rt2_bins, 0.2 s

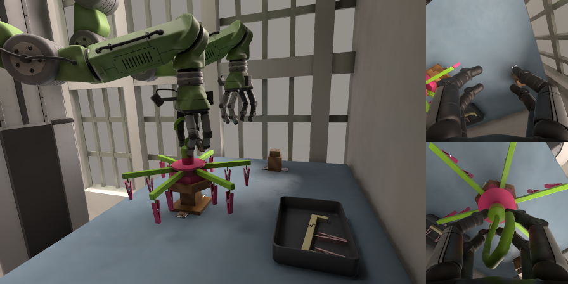R 469 165 144, 0 0 -100, -86 51 0, 22, tips 19 -19 146, 18 19 146, -18 5 141, -18 -5 141. L 443 431 184, 0 -1 -100, 25 97 0, 52, tips 19 34 147, 18 -34 147, -18 -34 147, -18 34 146. Base. Camera 837 -264 283, -57 79 -21, 81 58 -5

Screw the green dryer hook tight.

0 132 124 128 128 128 38 241 128 128 128 128 128 128 128 128 128 128 128 128 128 128 128 128 128 128 149 128 128 128 128 128 128 128 128 128 128 128 128 128 128 128
